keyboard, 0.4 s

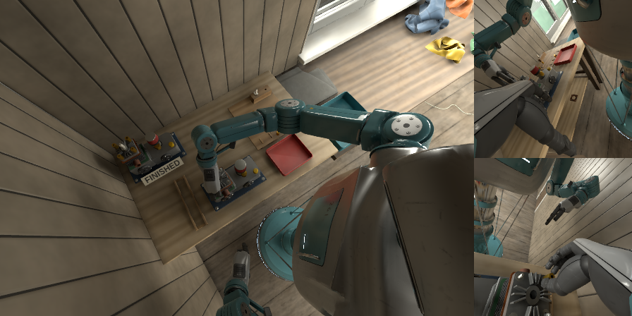R -97 790 179, -1 100 -1, 4 -1 -100, 18, tips 15 30 124, 24 64 126, 6 64 126. L -3 819 -69, 0 100 0, -5 0 -100, 64, tips 15 7 124, 15 -100 125, 7 -44 75. Base. Camera 993, -3 94 35, 100 3 0

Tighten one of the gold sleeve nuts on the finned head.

R> a2 x1
